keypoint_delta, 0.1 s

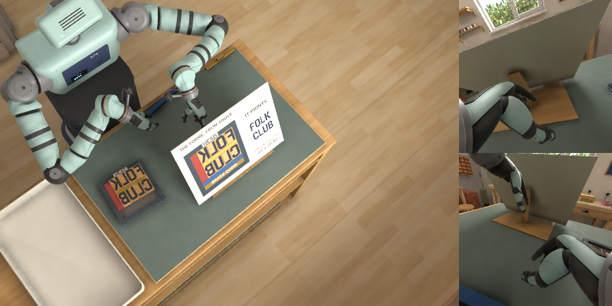R -190 1726 739, 42 81 42, 66 4 -75, 15, tips 13 20 104, 13 59 105, 5 36 63. L -38 1662 698, -22 91 -37, -87 0 50, 41, tips 12 -3 104, 12 -77 105, 5 -36 62. Base. Camera 1814, 5 94 34, 100 -6 0

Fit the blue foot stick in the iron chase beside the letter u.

R504511548495501503503500498t500499500i500501500m500500500 L500500500496500503504500498t500500500i500500500m500500499 B500500500
